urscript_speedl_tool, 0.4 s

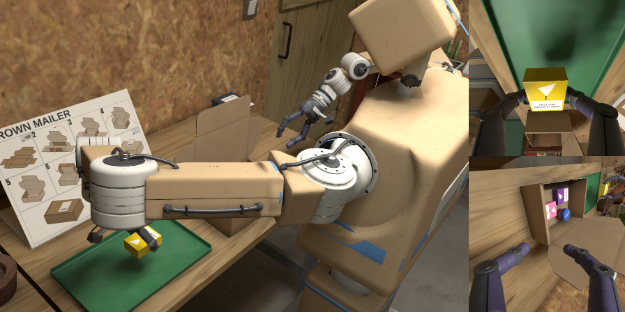R 209 646 1132, -62 68 -38, -57 -73 -37, 50, tips 0 -34 146, 0 33 147. L -157 710 726, 26 92 30, -76 0 65, 47, tips 0 31 146, 0 -32 147. Base. Camera 1603, 4 54 84, 100 -8 0

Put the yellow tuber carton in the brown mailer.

speedl(in_tool([0.000, -0.001, -0.001, 0.00, 0.00, 0.00]), a=5) # right
rq_move(154) # right
set_thumb([0.000, 0.000, 0.000]) # right
set_index([0.000, 0.000, 0.000]) # right
speedl(in_tool([-0.272, 0.012, 0.065, 0.01, 0.00, 0.05]), a=5) # left
rq_move(190) # left
set_thumb([0.000, 0.000, 0.000]) # left
set_index([0.000, 0.000, 0.000]) # left
set_base([0.000, 0.000, 0.000])
